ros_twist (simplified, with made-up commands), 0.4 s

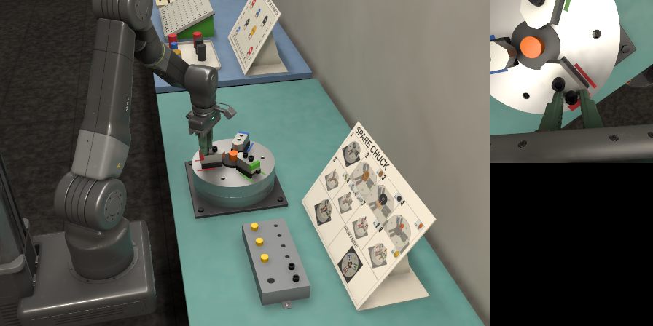R 369 350 152, 0 0 -100, -60 -80 0, 22. Base. Camera 195 -969 1051, 17 79 -59, 98 -22 0

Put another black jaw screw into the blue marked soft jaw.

twist: {linear: {x: 0.006, y: -0.018, z: 0.047}, angular: {x: 0.00, y: 0.00, z: 0.00}}
gripper: {position: 0.022}
cmd_vel: {linear: {x: 0.000, y: 0.000}, angular: {z: 0.000}}
